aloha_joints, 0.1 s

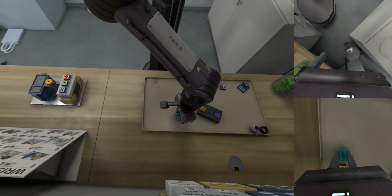R joints 74 65 -111 91 -55 -7 53, 416 -380 773, 0 0 -100, -88 47 0, 25. L joints -29 116 11 109 -63 15 121, 411 422 975, 0 0 -100, 0 100 0, 110. Torso joints 770. Base. Camera 470 -608 1353, -33 26 -91, 61 79 0
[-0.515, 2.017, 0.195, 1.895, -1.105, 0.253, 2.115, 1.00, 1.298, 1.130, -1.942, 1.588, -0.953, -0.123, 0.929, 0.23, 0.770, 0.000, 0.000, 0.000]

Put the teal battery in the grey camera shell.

[-0.511, 2.015, 0.193, 1.897, -1.107, 0.252, 2.115, 1.00, 1.343, 1.216, -1.921, 1.670, -1.014, -0.130, 0.920, 0.00, 0.770, 0.000, 0.000, 0.000]
